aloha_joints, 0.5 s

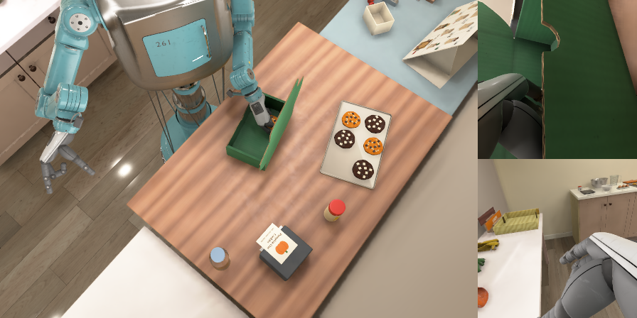R joints 22 40 0 137 3 -112 105, 451 -406 1255, 74 7 -67, 9 -100 0, 72, tips 15 -12 123, 15 105 124, 6 44 75. L joints -17 8 -19 118 -34 -65 8, 339 243 915, 9 49 -86, -99 15 -2, 44, tips 13 -6 124, 16 -85 125, 6 -45 63. Torso joints 475. Base. Camera 927 -79 2250, -35 11 -93, 35 93 -2
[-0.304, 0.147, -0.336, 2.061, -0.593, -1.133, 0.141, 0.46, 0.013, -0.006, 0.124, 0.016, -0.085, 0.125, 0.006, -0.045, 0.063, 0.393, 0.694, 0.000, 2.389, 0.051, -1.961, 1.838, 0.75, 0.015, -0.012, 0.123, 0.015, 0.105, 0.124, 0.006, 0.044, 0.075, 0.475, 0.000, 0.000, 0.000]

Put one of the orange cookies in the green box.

[-0.299, 0.162, -0.344, 2.056, -0.585, -1.136, 0.155, 0.60, 0.014, 0.003, 0.124, 0.016, -0.095, 0.125, 0.006, -0.044, 0.069, 0.394, 0.694, -0.001, 2.389, 0.051, -1.962, 1.838, 0.75, 0.015, -0.012, 0.123, 0.015, 0.106, 0.124, 0.006, 0.043, 0.074, 0.475, 0.000, 0.000, 0.000]
